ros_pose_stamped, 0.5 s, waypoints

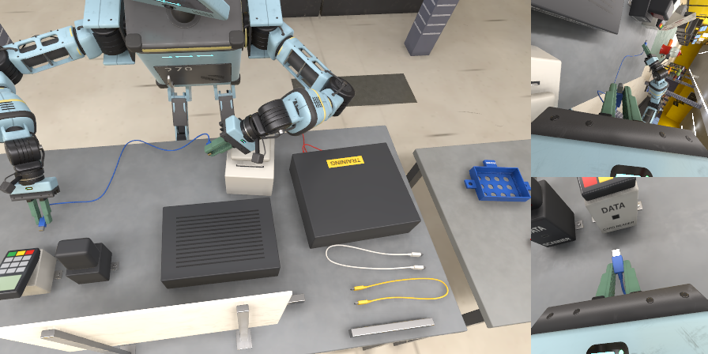R 602 -453 52, 64 2 -77, 2 -100 -1, 16. L 519 53 228, 1 -81 -58, 0 -58 81, 12. Base. Camera 1089 99 1012, -51 10 -85, 12 99 5
right_pose: {position: {x: 0.6022, y: -0.4532, z: 0.0518}, orientation: {x: -0.940, y: -0.009, z: -0.342, w: 0.009}}
right_gripper: {position: 0.0158}
left_pose: {position: {x: 0.5194, y: 0.0527, z: 0.2275}, orientation: {x: 0.889, y: 0.003, z: 0.003, w: 0.458}}
left_gripper: {position: 0.0118}
base: {forward: 0.0000, left: 0.0000, turn_left: 0.000}

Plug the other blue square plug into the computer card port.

right_pose: {position: {x: 0.6534, y: -0.4617, z: 0.0465}, orientation: {x: -0.940, y: -0.009, z: -0.342, w: 0.009}}
right_gripper: {position: 0.0000}
left_pose: {position: {x: 0.5193, y: 0.0525, z: 0.2276}, orientation: {x: 0.889, y: 0.003, z: 0.003, w: 0.458}}
left_gripper: {position: 0.0000}
base: {forward: -0.0003, left: 0.0000, turn_left: 0.000}
